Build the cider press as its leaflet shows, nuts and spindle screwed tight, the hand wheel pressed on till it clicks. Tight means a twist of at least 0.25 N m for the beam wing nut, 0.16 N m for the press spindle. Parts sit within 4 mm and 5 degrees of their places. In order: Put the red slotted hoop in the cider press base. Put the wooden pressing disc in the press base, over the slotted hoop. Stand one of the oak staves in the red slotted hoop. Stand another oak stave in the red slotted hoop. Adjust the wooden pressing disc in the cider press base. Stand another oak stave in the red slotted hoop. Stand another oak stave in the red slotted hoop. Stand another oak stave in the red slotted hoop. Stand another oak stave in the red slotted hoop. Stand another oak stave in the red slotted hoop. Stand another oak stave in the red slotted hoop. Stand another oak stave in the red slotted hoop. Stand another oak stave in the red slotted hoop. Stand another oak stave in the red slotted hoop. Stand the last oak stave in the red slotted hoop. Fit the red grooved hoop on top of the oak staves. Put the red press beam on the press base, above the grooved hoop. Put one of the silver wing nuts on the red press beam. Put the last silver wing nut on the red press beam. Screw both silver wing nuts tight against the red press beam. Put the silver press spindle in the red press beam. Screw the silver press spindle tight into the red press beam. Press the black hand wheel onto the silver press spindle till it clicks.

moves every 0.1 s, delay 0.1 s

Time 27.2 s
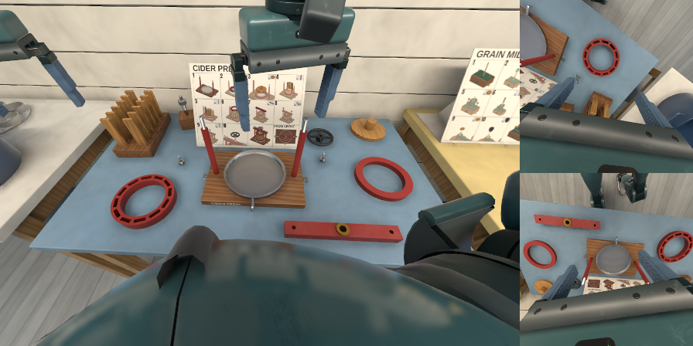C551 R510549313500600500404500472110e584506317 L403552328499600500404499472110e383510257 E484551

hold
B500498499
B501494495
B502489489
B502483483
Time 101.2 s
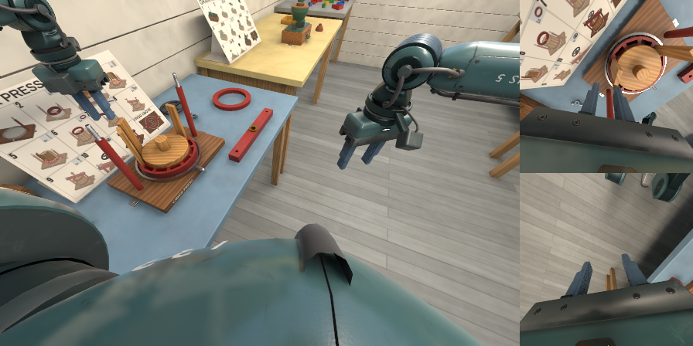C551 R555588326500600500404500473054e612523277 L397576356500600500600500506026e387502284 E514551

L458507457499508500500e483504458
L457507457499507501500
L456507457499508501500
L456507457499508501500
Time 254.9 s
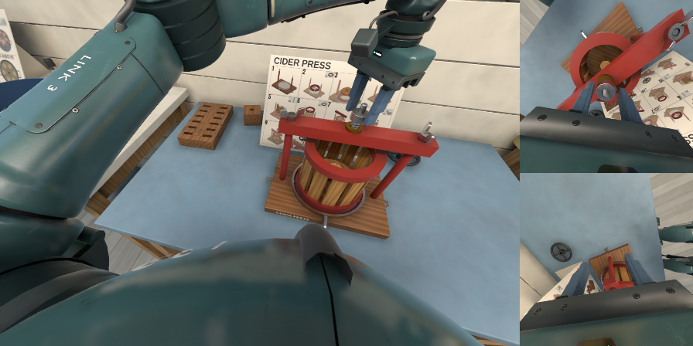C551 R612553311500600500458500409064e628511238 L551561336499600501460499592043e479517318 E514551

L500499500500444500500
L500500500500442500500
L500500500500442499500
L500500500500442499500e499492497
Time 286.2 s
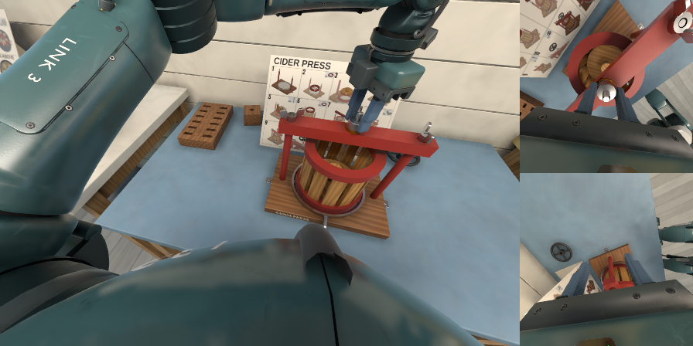C551 R612554311500600500458500409064e628511238 L551565336500600501528501404033e479512316 E514551

hold
hold
L500500501500513500500
L500500501500536500500
L499500501501553501500
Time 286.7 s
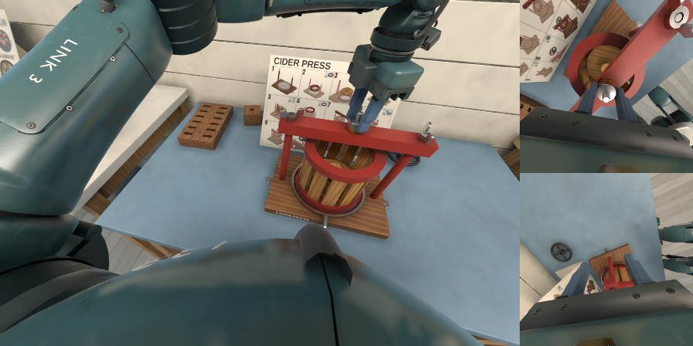C551 R612554311500600500458500409064e628511238 L551565336500600501515501401033e478512316 E514551

L499501501501559501500
L499501501501560501500
L499501501500561501500
L500501501500560501500e500504501
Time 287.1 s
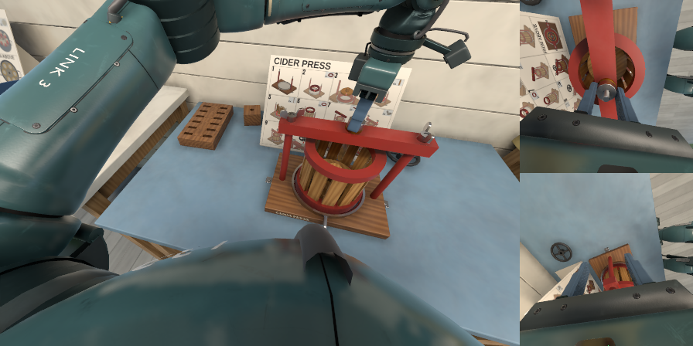C551 R612554311500600500458500409064e628511238 L551565336500600502436501424034e478515318 E514551

L501501501499560501500
L500502501500560501500
L500502500500560500500
L500502499500551500500
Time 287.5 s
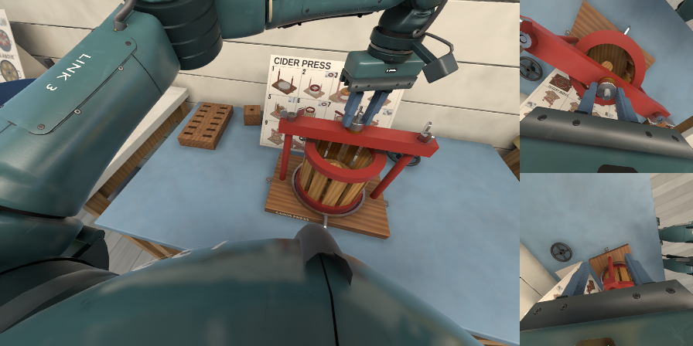C551 R612553311500600500458500409064e628511238 L551565336500600501400500500033e478517318 E514551

L500502499500536500500
L500502499500526500500
L499502499500521501500
L499502499500520501500
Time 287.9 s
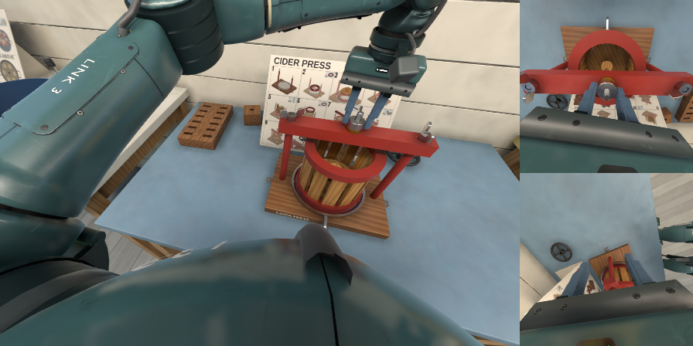C551 R612553311500600500458500409064e628511238 L551565336500600501412499548033e478519319 E514551

L499502500500521501500
L499502500500517501500
L499502500500509501500
hold
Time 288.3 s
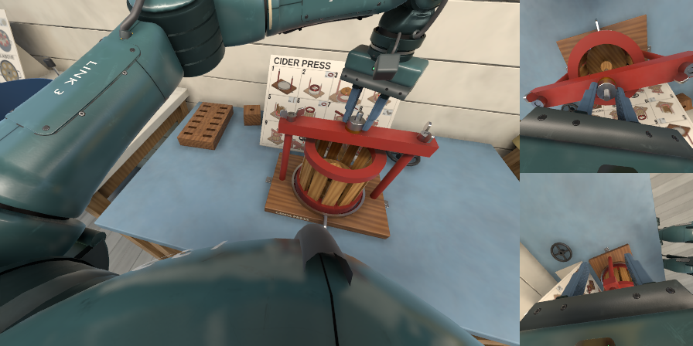C551 R612553311500600500458500409064e628511238 L551566336500600501426499568033e478520319 E514551

L499501500
hold
L499501500500501500510
hold
L499501500
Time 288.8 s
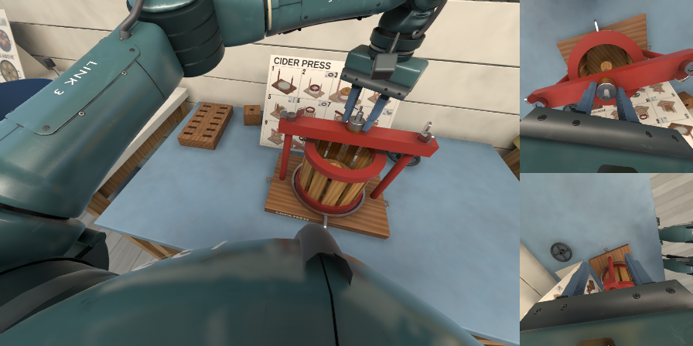C551 R612553311500600500458500409064e628511238 L551566336500600501427499569040e478520319 E514551

hold
L500500500500487500500
L500500500500464500500
L500500500500447500500
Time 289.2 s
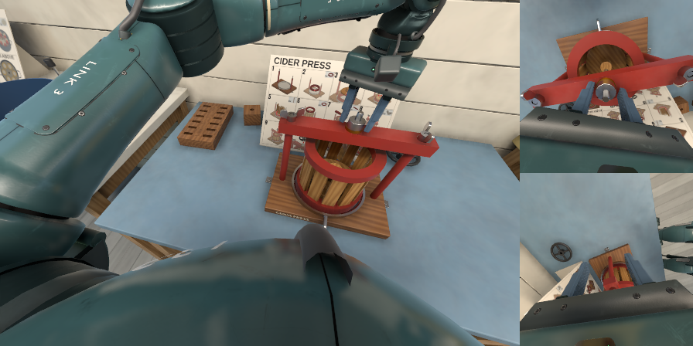C551 R612553311500600500458500409064e628511238 L551566336500600501423499563043e478520319 E514551

L500500500500442500500e500492497
L500500500500442499500
L500500499500442499500
L500500500500442499500
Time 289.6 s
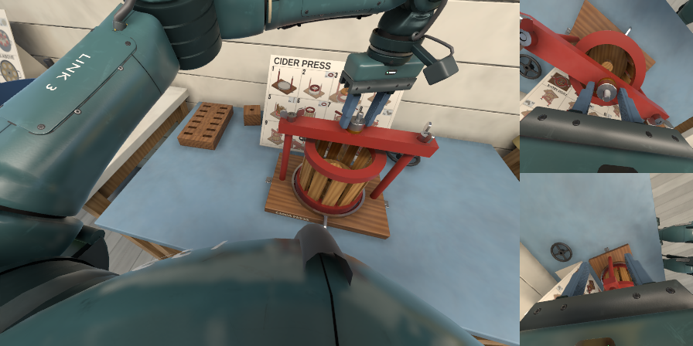C551 R612553311500600500458500409064e628511238 L551566336500600502403500475043e478517318 E514551

L501500500500442499500
L500500500500442499500
L500500500500442499500
L500500500500442499500
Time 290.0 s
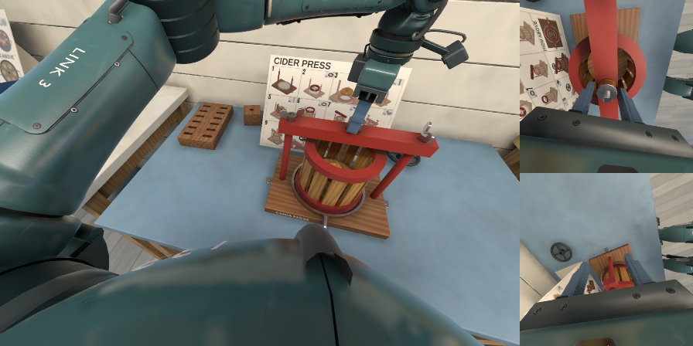C551 R612554311500600500458500409064e628511238 L551566336500600502457502410043e478515318 E514551

L500500500499442499500e501491496
L500500500500455500500
L500500500500478500500
hold
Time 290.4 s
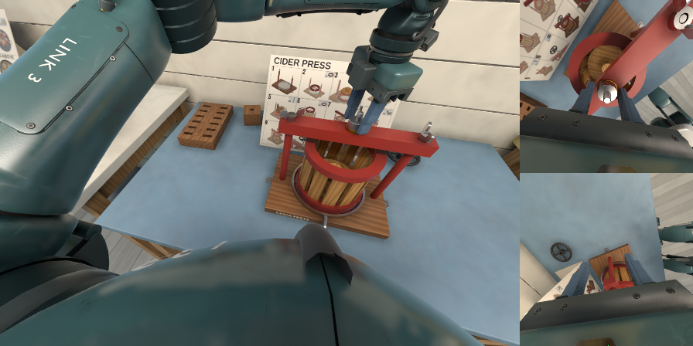C551 R612553311500600500458500409064e628511238 L551566336500600501524502403043e479512316 E514551

hold
hold
L500500500500501500460
L500500500500500500460
L500500500500500500460
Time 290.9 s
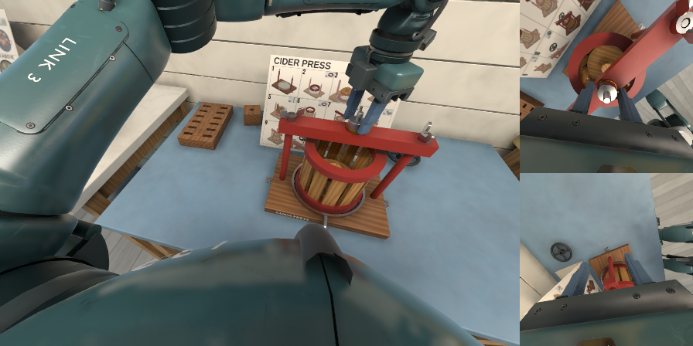C551 R612553311500600500458500409064e628511238 L551566336500600501528501404042e478512316 E514551

L500500501500500500466
hold
hold
L500500501500513500500
L500500501500536500500
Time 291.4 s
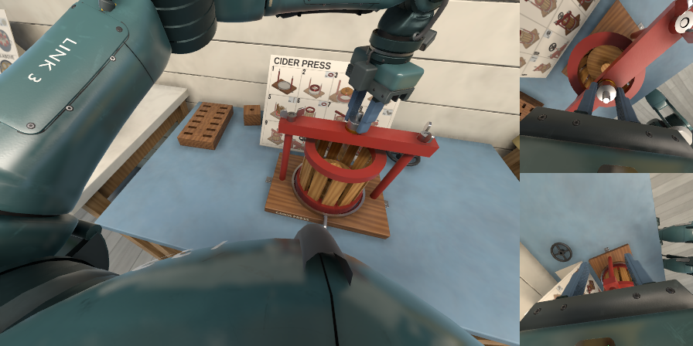C551 R612553311500600500458500409064e628511238 L551566336500600501529501404033e479512316 E514551

L499500501501554501500
L499500501501560501500
L499501501500560501500
L499501502500560501500
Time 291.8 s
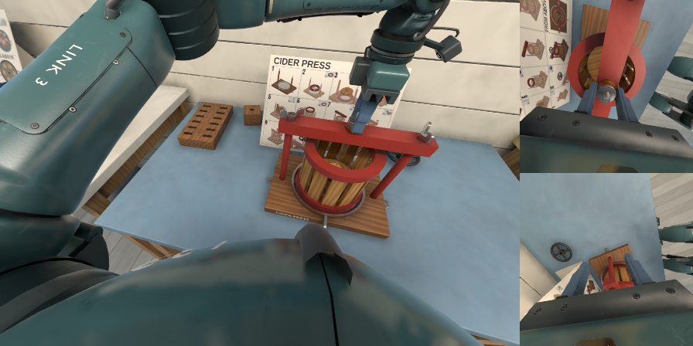C551 R612553311500600500458500409064e628511238 L551566336500600502464502407034e478514317 E514551

L499501502500561501500
L501501501501560500500
L501502500501560500500
L500502500500560501500e500503501
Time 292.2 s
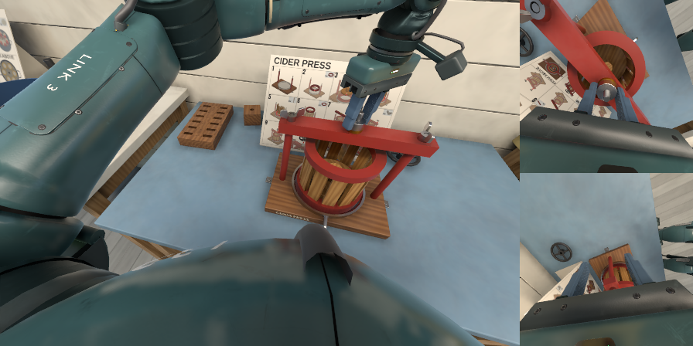C551 R612553311500600500458500409064e628511238 L551566336500600501405500468034e478517319 E514551

L500502499500552501500
L500502499500537501500
L500502499500525501500
L499501499500522500500
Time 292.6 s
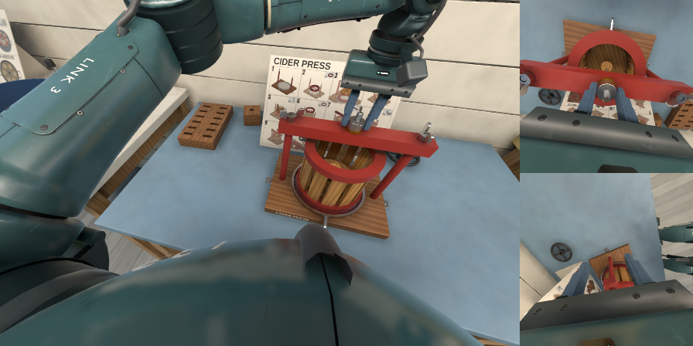C551 R612554311500600500458500409064e628511238 L551566336500600502407499537034e478519319 E514551

L499501500500521500500
L499502500500521501500
L499502500500517501500
hold
